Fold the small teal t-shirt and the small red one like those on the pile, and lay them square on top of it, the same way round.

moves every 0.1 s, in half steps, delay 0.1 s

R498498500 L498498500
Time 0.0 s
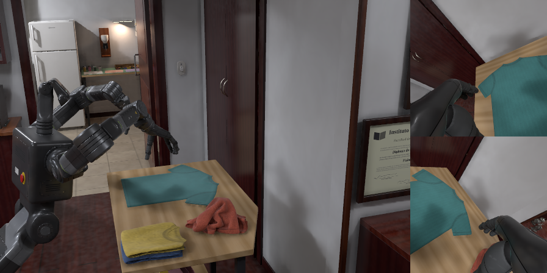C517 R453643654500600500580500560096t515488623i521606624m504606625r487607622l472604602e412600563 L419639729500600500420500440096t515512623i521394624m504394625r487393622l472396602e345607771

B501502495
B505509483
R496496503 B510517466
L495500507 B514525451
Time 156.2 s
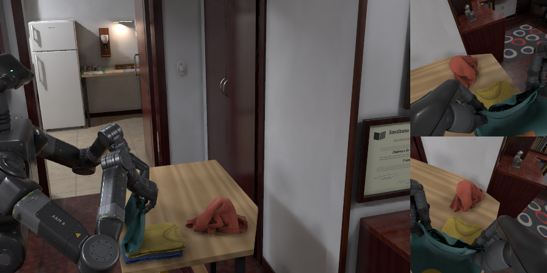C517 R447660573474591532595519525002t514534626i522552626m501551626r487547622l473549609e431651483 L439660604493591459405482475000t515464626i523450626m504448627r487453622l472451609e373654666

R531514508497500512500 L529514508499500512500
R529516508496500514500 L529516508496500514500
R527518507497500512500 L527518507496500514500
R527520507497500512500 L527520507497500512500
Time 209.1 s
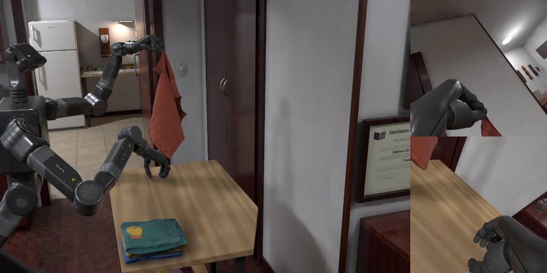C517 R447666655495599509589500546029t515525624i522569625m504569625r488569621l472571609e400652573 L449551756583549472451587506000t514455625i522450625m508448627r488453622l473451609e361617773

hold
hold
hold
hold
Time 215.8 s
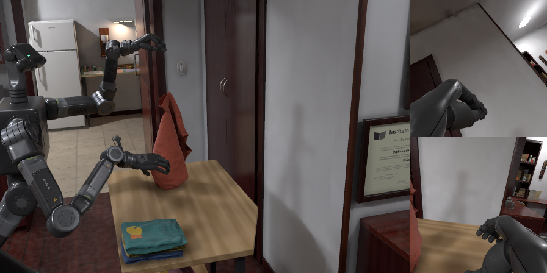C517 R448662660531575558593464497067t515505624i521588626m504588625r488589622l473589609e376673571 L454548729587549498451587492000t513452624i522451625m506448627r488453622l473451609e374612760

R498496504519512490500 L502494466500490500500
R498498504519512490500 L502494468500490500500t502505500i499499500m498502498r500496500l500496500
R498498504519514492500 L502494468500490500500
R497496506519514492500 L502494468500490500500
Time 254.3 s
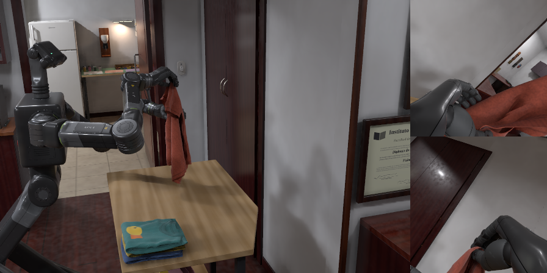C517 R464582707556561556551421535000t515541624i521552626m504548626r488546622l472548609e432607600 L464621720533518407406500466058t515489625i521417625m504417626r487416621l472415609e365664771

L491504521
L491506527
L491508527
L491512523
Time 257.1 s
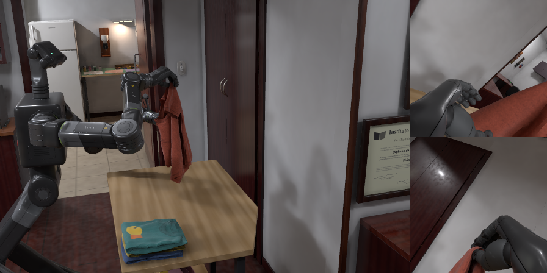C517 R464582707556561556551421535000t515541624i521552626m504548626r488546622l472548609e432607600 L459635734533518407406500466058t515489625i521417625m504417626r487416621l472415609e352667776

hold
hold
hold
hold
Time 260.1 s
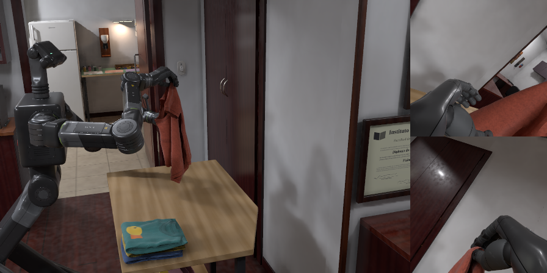C517 R464582707556561556551421535000t515541624i521552626m504548626r488546622l472548609e432607600 L459635734533518407406500466058t515489625i521417625m504417626r487416621l472415609e350662782

Le489446553
Le492444547
Le495444544
Le497444540
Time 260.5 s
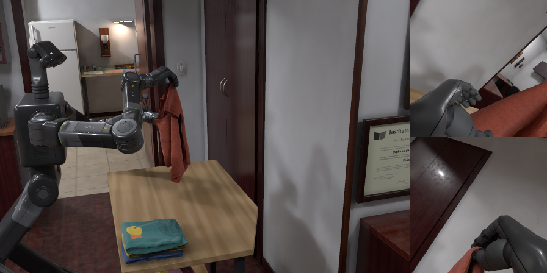C517 R464582707556561556551421535000t515541624i521552626m504548626r488546622l472548609e432607600 L459635734533517407406500466058t515489625i521417625m504417626r487416621l472415609e348650793

Le500446534
Le500448530
L496498498e499452524
L488504497500492502500e490470517
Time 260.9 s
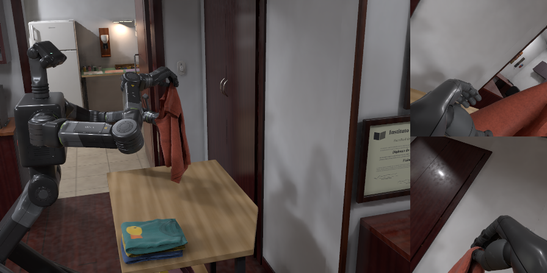C517 R464582707556561556551421535000t515541624i521552626m504548626r488546622l472548609e432607600 L459635734533517407406500466058t515489625i521417625m504417626r487416621l472415609e348640799

L477504491500486502500e481492510
L470504482500486500500e476524497
L470500482500484498500e474552483
L464504482500476500500e464582463
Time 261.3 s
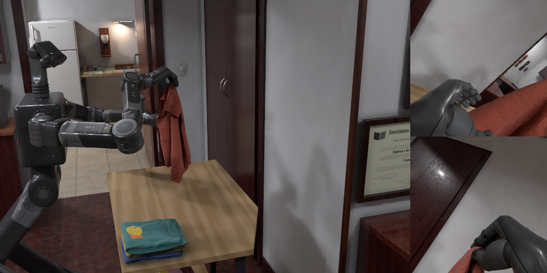C517 R464582707556561556551421535000t515541624i521552626m504548626r488546622l472548609e432607600 L455636733541518410409500458058t515489625i521417625m504417626r487416621l472415609e343643799

L454508482500468500500e456602444
L448508482500464498500e458606430
L450508478500462498500
L457508475500464500500
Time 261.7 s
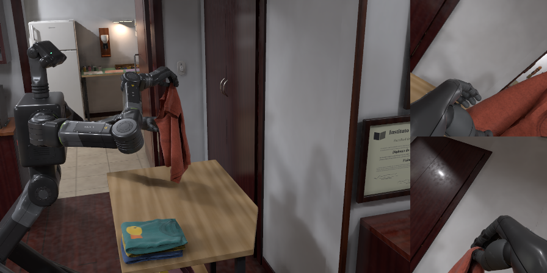C517 R464582707556561556551421535000t515541624i521552626m504548626r488546622l472548609e432607600 L447638730560518422421500439058t515489625i521417625m504417626r487416621l472415609e335664786

L461508469500464500500
L468508464500464498500
L475508459498464498500
L482508453498464498500e502558371
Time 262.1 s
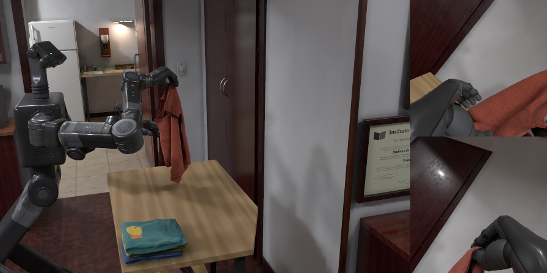C517 R464582707556561556551421535000t515541624i521552626m504548626r488546622l472548609e432607600 L440640725579517440440501420058t515489625i521417625m504417626r487416621l472415609e333680763

L484506452500464498500e503544373
L486506452500464500500e506530384
L486508452500464500500e505520390
L485506454500464498500e503512396
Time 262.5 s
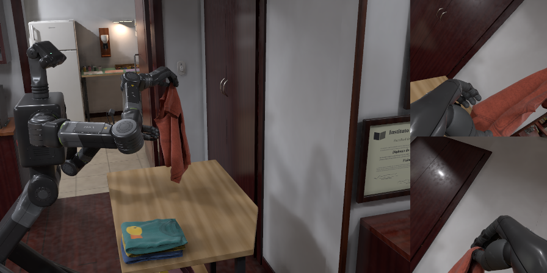C517 R464582707556561556551421535000t515541624i521552626m504548626r488546622l472548609e432607600 L437642716591516463462500407058t515489625i521417625m504417626r487416621l472415609e334687739

L485506454500464498500e507506408
L487506456498466498500e521498430
L487506456498466498500e529494445
L491502473500478498500e524494467
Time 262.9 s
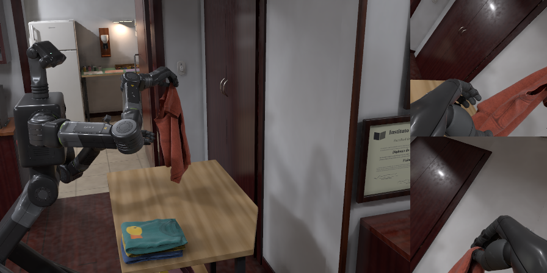C517 R464582707556561556551421535000t515541624i521552626m504548626r488546622l472548609e432607600 L435644707598515487487500401058t515489625i521417625m504417626r487416621l472415609e337687723

hold
L500498502500498500500
hold
hold
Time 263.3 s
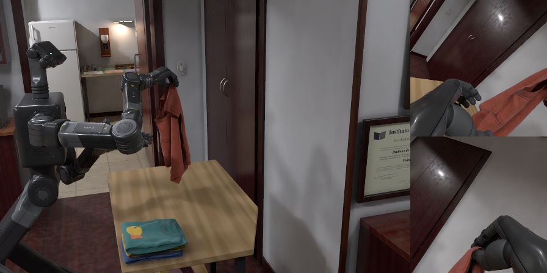C517 R464582707556561556551421535000t515541624i521552626m504548626r488546622l472548609e432607600 L434644705599514495495500400058t515489625i521417625m504417626r487416621l472415609e339687721

hold
hold
hold
hold
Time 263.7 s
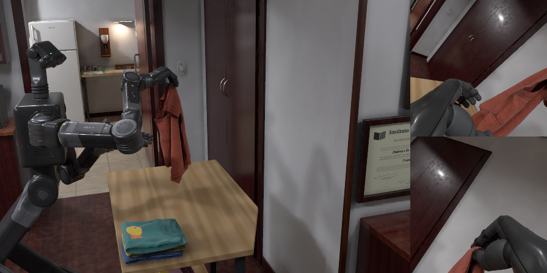C517 R464582707556561556551421535000t515541624i521552626m504548626r488546622l472548609e432607600 L434644705599514494494500400058t515489625i521417625m504417626r487416621l472415609e339687721

hold
L514500502e522496515
L530500500e545492528
L540498501e557488531
L540498501e555486529
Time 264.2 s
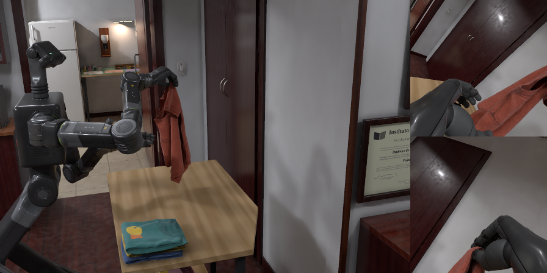C517 R464582707556561556551421535000t515541624i521552626m504548626r488546622l472548609e432607600 L440644705599514495494500400058t515489625i521417625m504417626r487416621l472415609e346685725

L538498501e553484529
L538498501e551482526
L538498503e542484517
L534498502e537484515
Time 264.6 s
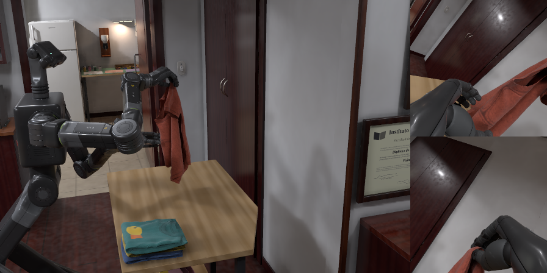C517 R464582707556561556551421535000t515541624i521552626m504548626r488546622l472548609e432607600 L448644705599514495495500400058t515489625i521417625m504417626r487416621l472415609e357682730

L520498500e523488511
hold
L498498502
hold
hold
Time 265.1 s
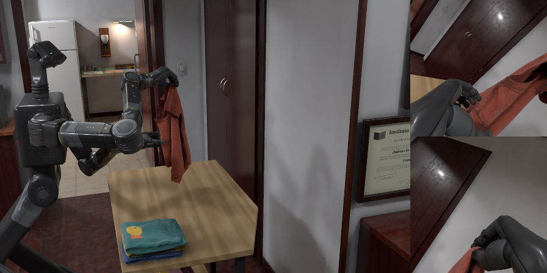C517 R464582707556561556551421535000t515541624i521552626m504548626r488546622l472548609e432607600 L451644705599514494494500400058t515489625i521417625m504417626r487416621l472415609e360680732

hold
R498498502
L498498504
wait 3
Lt500495500i500506501m500505500r500505500l500505500
hold
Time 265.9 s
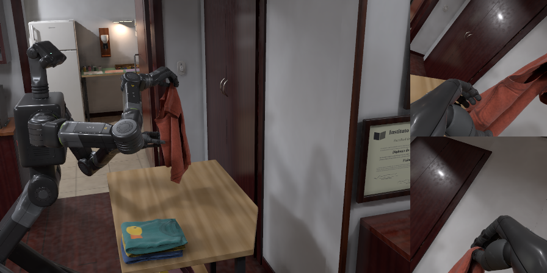C517 R464582707556561556551421535000t515541624i521552626m504548626r488546622l472548609e432607600 L451644705599514494494500400056t515489625i521418625m504418626r487417621l472416609e359680732

Li500505500m500506499r500505500l500505500
Lt500496500i500506500m500506500r500505500l500505500
Lt500496500i500506500m500505500r500505500l500505500
Lt500496500i500506500m500505500r500505500l500505500
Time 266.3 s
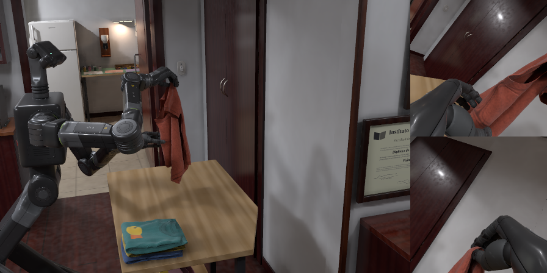C517 R464582707556561556551421535000t515541624i521552626m504548626r488546622l472548609e432607600 L451644705599514494494500400042t515483625i521426626m504425626r487424621l472423609e359680732

Lt500495500i500506500m500505500r500505500l500505500
Lt500495500i500506500m500505500r500505500l500505500
Lt500495500i500506500m500505500r500505500l500505500
Lt500494500i500506500m500505500r500505500l500505500
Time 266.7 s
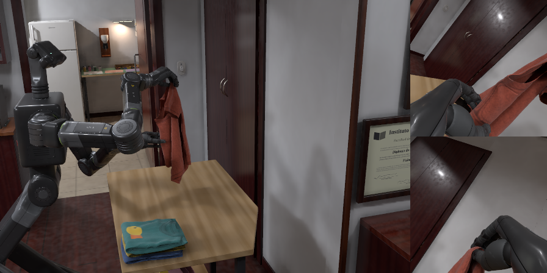C517 R464582707556561556551421535000t515541624i521552626m504548626r488546622l472548609e432607600 L451644705599514494494500400030t515477625i521434626m504432625r487430621l472430609e359680732

Lt500494500i500506500m500505500r500505500l500505500
Lt500494500i500506500m500505500r500505500l500505500
Lt499494500i500507500m500505500r500505500l500505500
Lt499494500i500507500m500505500r500505500l500505500
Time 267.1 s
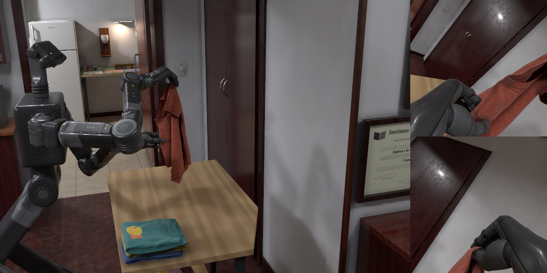C517 R464582707556561556551421535000t515541624i521552626m504548626r488546622l472548609e432607600 L451644705599514494494500400016t515470625i521441626m504438625r487437621l472436609e359680732

Lt500494500i500507500m500505500r500505500l500505500
Lt500494499i500507499m500506499r500505500l500505500
Lt500494500i500507499m500506500r500505500l501505500
Lt500494500i500506499m500505500r500505500l501505500
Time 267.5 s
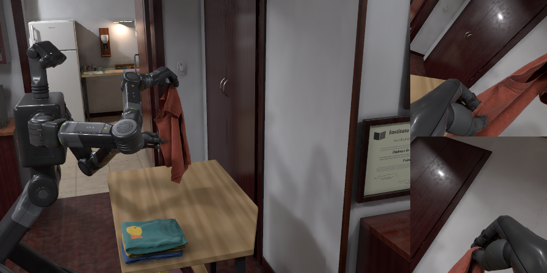C517 R464582707556561556551421535000t515541624i521552626m504548626r488546622l472548609e432607600 L451644705599514494494500400002t515464625i521449626m504445625r487443622l472442609e359680732

Lt500494500m500505500r500505500l500505500
Lt500491499m500505500r500505500l500505500
Lt500495499i500501500m500505500r500505500l500505500
Lt501488496i499506498m500502499r500505500l500504500
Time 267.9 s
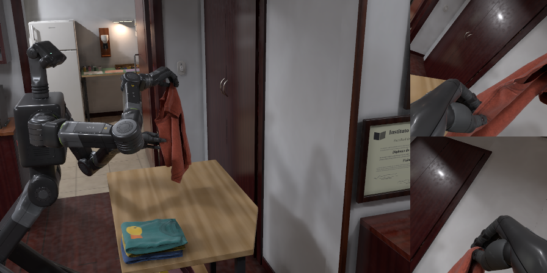C517 R464582707556561556551421535000t515541624i521552626m504548626r488546622l472548609e432607600 L451644705599514494494500400000t514462626i522448626m504449626r487449622l472449609e359680732

Lt503472489i498515494m501507496
Lt506459479i497522490m501510494
Lt507456475i497525488m501512493
hold
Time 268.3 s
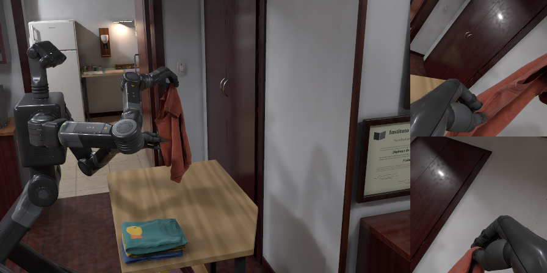C517 R464582707556561556551421535000t515541624i521552626m504548626r488546622l472548609e432607600 L451644705599514494494500400000t514459625i522449626m503450626r487453622l472451609e359680732

hold
Lt507458476
hold
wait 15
R501492494500502500500 L499488512510506501500
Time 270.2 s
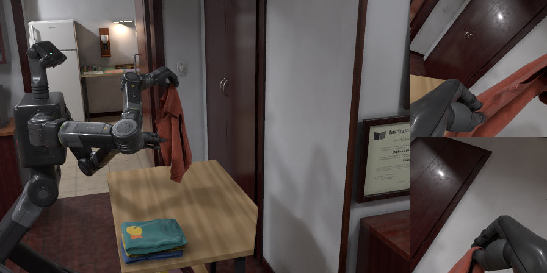C517 R464582707556561556551421535000t515541624i521552626m504548626r488546622l472548609e432607600 L451644705599514494494500400000t513459625i521449626m503450625r487453622l472451609e359680732

R504486486 L499478522520510504500
R506482485498502500500 L498474530526512505500
R506482485498502500500e496484485 L499474528524510505500
R508484483e494484481 L501472528524510503500
